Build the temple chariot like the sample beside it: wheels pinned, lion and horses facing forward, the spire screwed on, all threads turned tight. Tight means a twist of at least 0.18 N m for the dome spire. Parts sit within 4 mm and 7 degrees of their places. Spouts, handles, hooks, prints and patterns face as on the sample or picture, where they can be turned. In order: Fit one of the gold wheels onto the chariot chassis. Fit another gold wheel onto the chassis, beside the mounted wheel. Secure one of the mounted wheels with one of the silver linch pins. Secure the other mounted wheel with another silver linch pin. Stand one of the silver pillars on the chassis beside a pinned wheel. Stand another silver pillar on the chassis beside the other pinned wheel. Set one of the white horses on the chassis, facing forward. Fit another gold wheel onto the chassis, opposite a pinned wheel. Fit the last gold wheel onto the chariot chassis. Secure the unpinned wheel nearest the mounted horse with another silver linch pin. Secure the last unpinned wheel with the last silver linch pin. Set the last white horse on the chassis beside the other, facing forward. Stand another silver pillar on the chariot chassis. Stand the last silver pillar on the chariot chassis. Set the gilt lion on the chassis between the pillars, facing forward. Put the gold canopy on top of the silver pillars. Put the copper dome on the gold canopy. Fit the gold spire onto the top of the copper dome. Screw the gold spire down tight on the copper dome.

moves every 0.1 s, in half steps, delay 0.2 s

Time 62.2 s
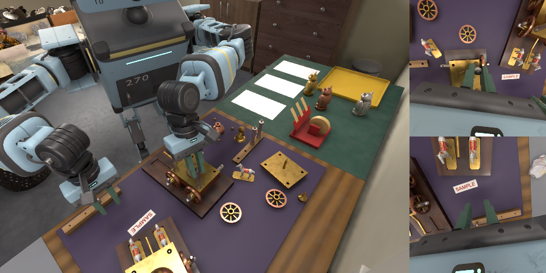C544 R435631320512599493429504430028e355585348 L490622339514597478417499444015e521567418

L500504500
R501500498 L500500500
hold
hold
hold
L500498500500500500513
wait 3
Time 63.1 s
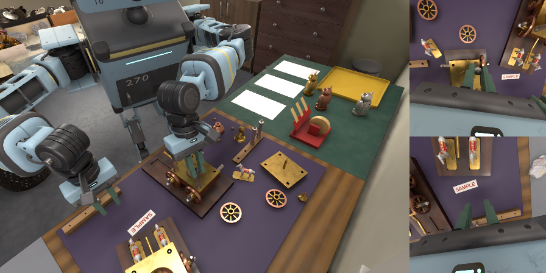C544 R435631320512599493429504430028e355585348 L490622339514597478417500444016e521567418

L499484502
L496454505
L509438513501494503500
L536442527505480509500
L564466538505470513500
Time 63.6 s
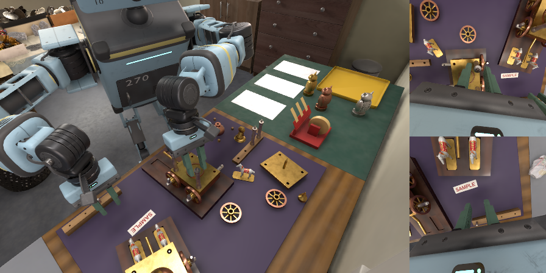C544 R435631320512599493429504430028e355585348 L490617339514597478417499444028e521565418

L583500544507466514500
L590530548509464513500
L587550546509464513500e567524541
L579566543508464510500e558528537
L573576538509464509500
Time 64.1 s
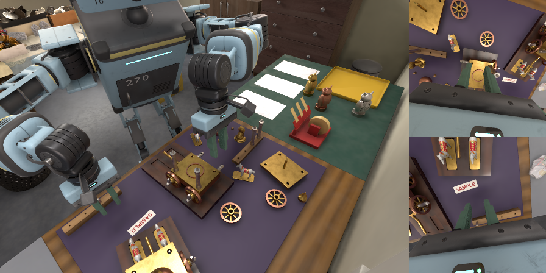C544 R435631320512599493429504430028e355585348 L507612349509599487435495424028e535563426

L560584532511466509500
L549590527509468509500
L533582519508472506500
L517566510506480505500
L505542502504488502500
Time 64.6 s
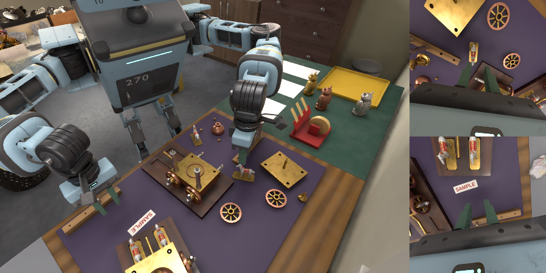C544 R435631320512599493429504430028e355585348 L525633359502600497463498407028e547574434

L502518501502494501500
L500504500
hold
hold
L500518500500502500497
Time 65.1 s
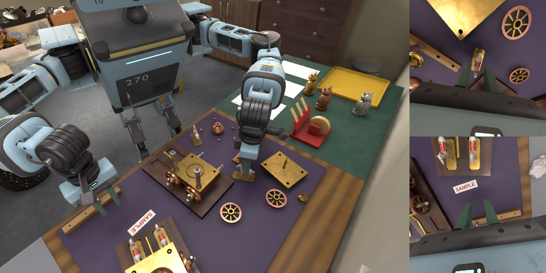C544 R435631320512599493429504430028e355585348 L528643360500600501474501404028e547579434

L500538500
L500540500
L500528500
L500514500
L500506500
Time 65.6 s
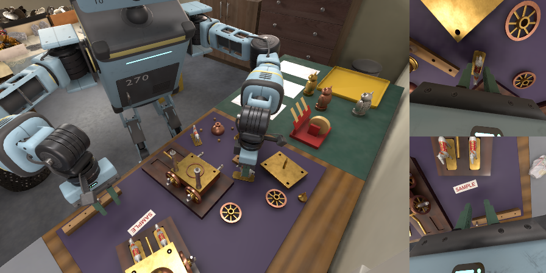C544 R435631320512599493429504430028e355585348 L528649360499600501473501404025e547582434

hold
hold
L500500500500500500474
hold
hold
hold
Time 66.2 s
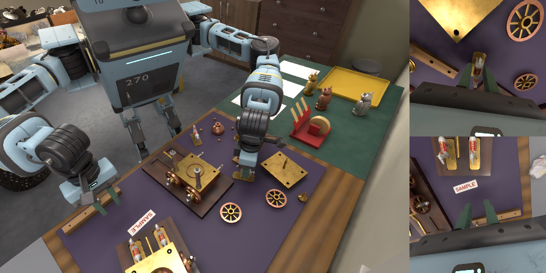C544 R435631320512599493429504430028e355585348 L528651360500600501473500404023e547583434

L500498500
L500492500
L499482502
L495464515500504500500
L490450533500510500500
